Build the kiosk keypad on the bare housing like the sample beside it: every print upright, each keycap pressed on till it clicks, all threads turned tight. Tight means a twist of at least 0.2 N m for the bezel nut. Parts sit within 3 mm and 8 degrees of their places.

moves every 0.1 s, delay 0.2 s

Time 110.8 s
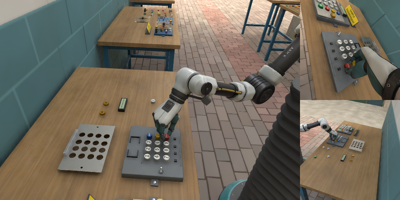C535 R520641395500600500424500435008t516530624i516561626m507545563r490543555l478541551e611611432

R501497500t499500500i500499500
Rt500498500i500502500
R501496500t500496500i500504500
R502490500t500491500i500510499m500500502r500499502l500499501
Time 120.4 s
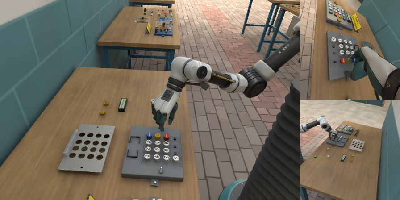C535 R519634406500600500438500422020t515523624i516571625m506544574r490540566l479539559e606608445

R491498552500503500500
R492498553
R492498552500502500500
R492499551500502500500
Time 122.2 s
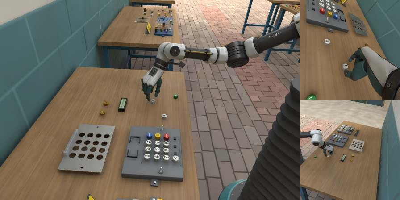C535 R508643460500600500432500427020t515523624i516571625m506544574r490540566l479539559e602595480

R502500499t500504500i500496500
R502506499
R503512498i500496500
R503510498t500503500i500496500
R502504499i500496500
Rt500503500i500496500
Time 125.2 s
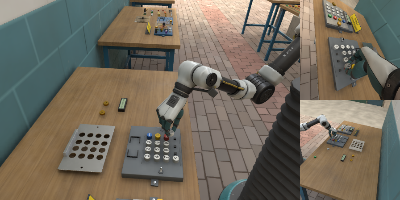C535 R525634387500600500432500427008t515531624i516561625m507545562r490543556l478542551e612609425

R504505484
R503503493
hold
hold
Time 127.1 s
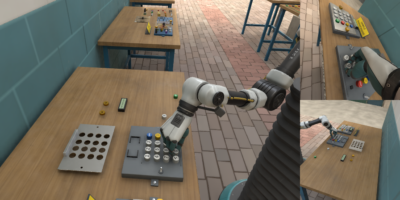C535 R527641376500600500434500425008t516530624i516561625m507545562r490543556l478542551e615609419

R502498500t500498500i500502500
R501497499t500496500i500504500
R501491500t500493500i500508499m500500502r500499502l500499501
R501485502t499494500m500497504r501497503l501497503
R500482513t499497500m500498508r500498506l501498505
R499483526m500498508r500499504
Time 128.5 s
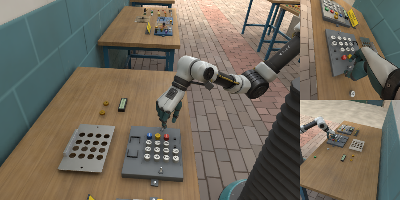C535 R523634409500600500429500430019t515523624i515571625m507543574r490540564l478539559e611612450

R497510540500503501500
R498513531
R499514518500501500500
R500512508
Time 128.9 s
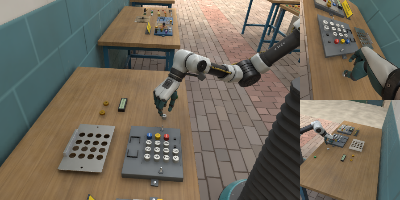C535 R521638428500600500426500433019t515523624i515571625m507543574r490540566l479539559e612609467

R501507501
hold
hold
R501498500
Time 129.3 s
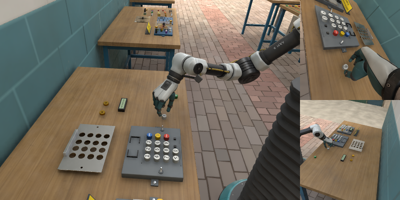C535 R520643432500600500426500433019t515523624i515571625m507543574r490540566l479539559e613609469

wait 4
R501498499
R501498498
hold
R501498499
hold
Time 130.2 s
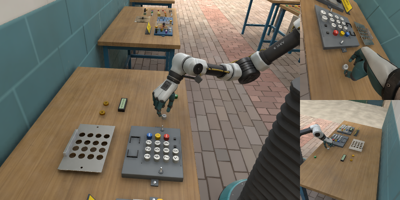C535 R520643431500600500426500433019t515523624i515571625m507543574r490540566l479539559e612609468

hold
R501506499t500504500i500496500
R502513499
R502511499i500496500
R502504500t500503500i500496500
Ri500496500
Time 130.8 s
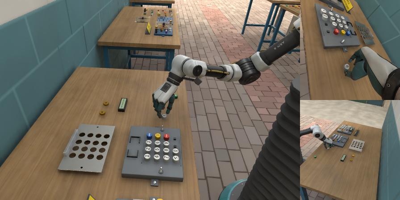C535 R520646431500600500426500433015t515526624i515568625m507543574r490540566l479539559e613610467

R501499499t499503500i500496500
Rt499503500i500496500
Rt500503500i501496500
Rt500501500i500499500
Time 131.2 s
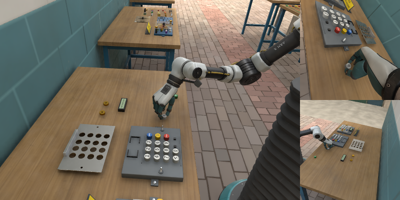C535 R520647431500600500426500433010t515529624i515563625m507543574r490540566l479539559e613610467

R501497500t501505499i501495498m500500499r500500499l500500499
R502491499t501509498i501491497m500500497r500500497l500500497
R502484497t501510497i501490497
R503476489t501511497i501490497m500500497r500500497l501500497
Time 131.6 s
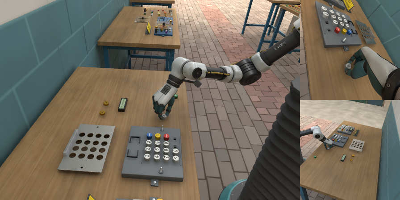C535 R520647431500600500426500433008t515529624i516562625m507544573r490540565l479539559e613610467

R503472480m500500497r500500497
R505474466m500500497l501501498
R507480455m500500497r500500497l500501498
R508487448
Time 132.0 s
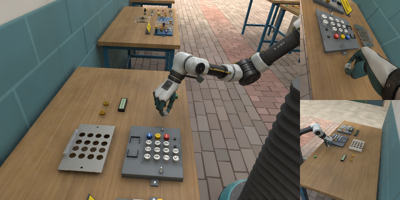C535 R521638426500600500426500433007t515530624i515561625m507544569r490540561l479539555e612610462

R508493447m500500497r500501497l500500498
R509498447
R509499450m500500497l500501498
R508500455r500501499
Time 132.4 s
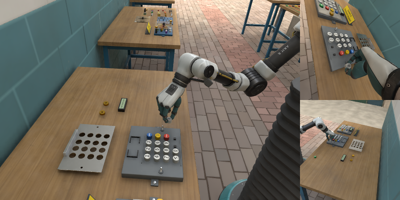C535 R524634404500600500426500433007t515530624i515561625m507544566r490541558l479540553e613613440

R507502461
R505504473t502511497m500501499r499501499l500501499
R503505484
R502502493
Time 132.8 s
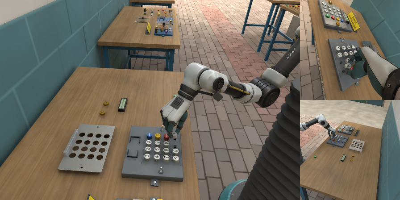C535 R527635387500600500426500433007t515530624i515561625m507544564r490542557l478541551e616612425

hold
hold
hold
R501499499
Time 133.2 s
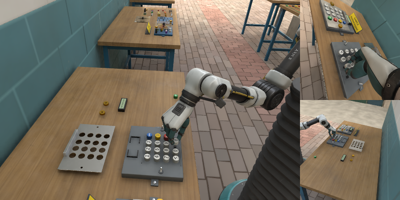C535 R528636384500600500426500433008t515530624i515562625m507545563r490542556l478542551e617612423

hold
hold
hold
R502504500500503500500
R502509500500506500500
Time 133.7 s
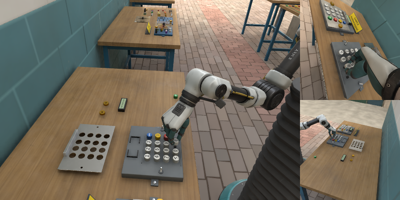C535 R528636384500600500426500433008t515531624i515562625m507545563r490542556l478542551e617612423

R502510499500505500500
R501506499
R501504499
R501503500
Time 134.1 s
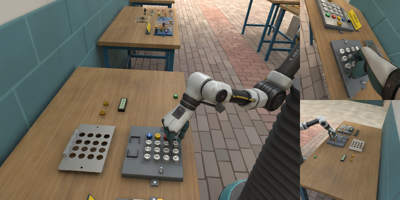C535 R528640384500600500422500437008t515531624i515562625m507545563r490542556l478542551e618612423

Rt501507498i501494498r500501499
Rt501506499i501495499r500501500l500500501
Rt500507498i501493498
Rt500508498i501492498
Rt501507498i501494498
Rt500502500i500498500
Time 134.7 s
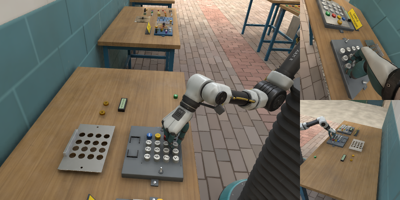C535 R528641384500600500422500437008t515530624i515562625m507545563r490543556l478542552e619613423

R501498499t500499500i500501500
Rt500497500i500503500
R501496500t500495500i500505500
R501490501t500493500i500508500m500498503r500500503l501498502
R502483503t500496500i500506500m499498507r500498506l500499503
R504482516m499498507r500499503l501498505
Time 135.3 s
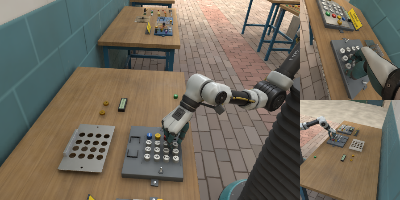C535 R528640384500600500422500437016t515525624i515567625m507544564r490543557l478541552e618612423

R505484531m500500506r500497504l500499503
R506490546m500501505r500498504l500500503
R507495553l500500502
R508498556500499500500
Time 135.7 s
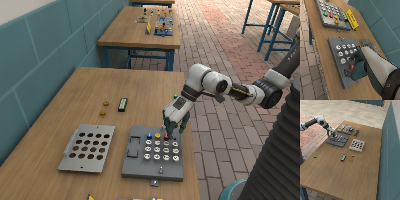C535 R529634396500600500422500438019t515523624i515571625m506543572r490539563l478540557e617614433

R508498556r500501501l501500501
R508498556500498500500r500501501l501500501
R507499556
R507499556500499500500
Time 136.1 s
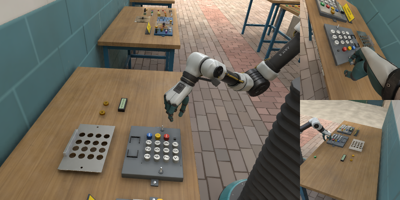C535 R531634420499600500423499436020t515523624i516571625m506543574r490540565l478540559e618615461

R508498555500499500500l500499501
R508498555500498500500
R507499553
R506500549500499500500
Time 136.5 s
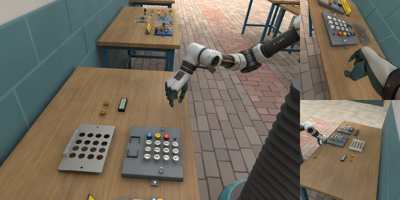C535 R533634444499600500424500435020t515523624i516571625m506543574r490540566l478539560e622600495

R506502546
R505505542500499500500
R504510537
R503513529
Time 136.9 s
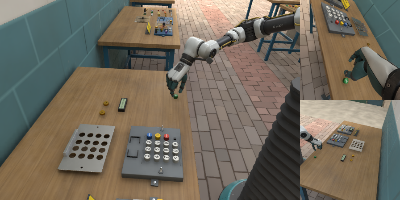C535 R536636463500600500425500434020t515523624i516571625m506543574r490540566l478539560e622569517

R502513518
R501510508
R501505502
hold
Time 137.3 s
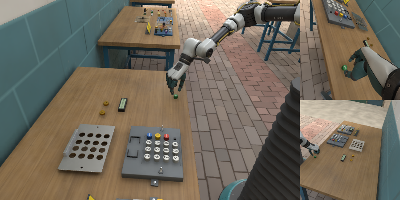C535 R536642472500600499425499433020t515523624i516571625m506543574r490540566l478539560e621562519

R501498499501500500500
hold
hold
hold
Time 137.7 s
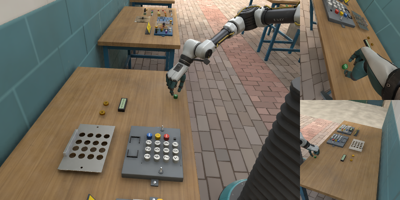C535 R536642472500600500425500433020t515523624i516571625m506543574r490540566l478539560e622564518

hold
R501507499t500504500i499496500
R501515498
R501513497500499500500t500504500i500496500
R501505498t500504500i500496500
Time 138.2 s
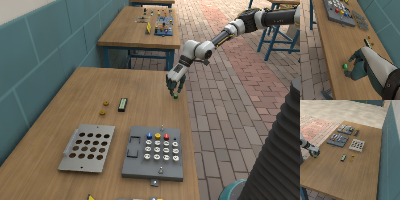C535 R536646472500600500425500433016t515526624i515569625m506543574r490540566l478539560e624572517

Ri500496500
Rt500503500i500496500
Rt500503500i500495500
Rt500504500
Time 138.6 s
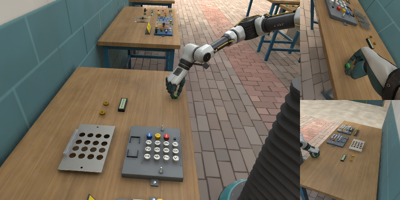C535 R536648472500600500426500433009t515529624i515564625m506543574r490540566l478539560e625575516

Rt500501499i500498499
R500498499t500506498i501494498m500500499r500500499l501500499
R500492499t501510497i502490497m500500497r500500497l501500497
R500484497t501511497
R500476489i501490497m500500497r500500497l501500497
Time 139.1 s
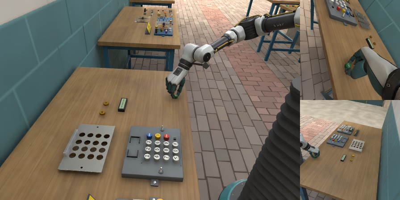C535 R536647472500600500426500433008t515530624i516562625m506544573r490540565l479539558e625574516

R499472480i501490497m500500497r500500497l501501497
R498475468t501507498i501493498m500500497
R496480457t500504499i500496499m500500497r500500497l500500498
R495487449m500500497r500501498l500501498
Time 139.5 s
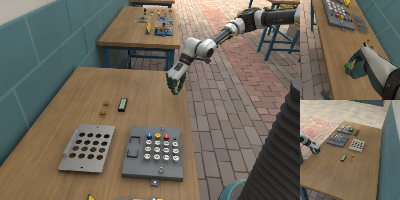C535 R535637465500600500426500433007t515531624i515562625m506544569r490540561l479540555e622569517

R494493448l500501499
R494497448r500502500
R494498447
R494499447
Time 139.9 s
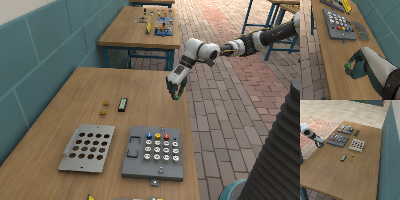C535 R533633444500600500426500433008t515530624i515562625m507544566r490541559l479541553e621599496

R495499448
R495499448
R495499448
R495499448
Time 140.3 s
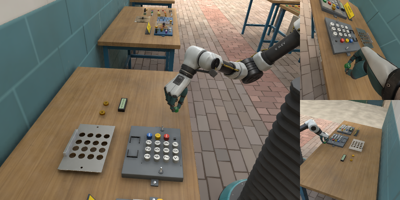C535 R531633422500600500426500433008t515530624i515562625m507544566r490542559l479541553e617613465

R496499450
R496501455
R497502463
R498504474
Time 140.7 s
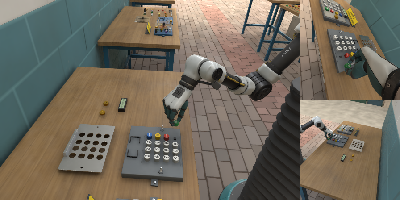C535 R529634401500600500426500433008t515530624i515562625m507544566r490542559l479541553e616615440

R500505485
R501503493
hold
R501498499
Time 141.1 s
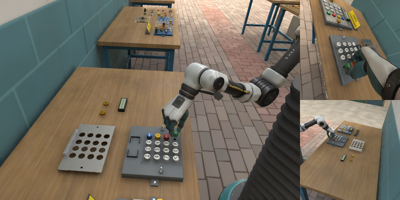C535 R528636394500600500426500433008t515530624i515562625m507544566r490542559l479541553e617614432

hold
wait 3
R501504500
R501509501500501500500
R501510501
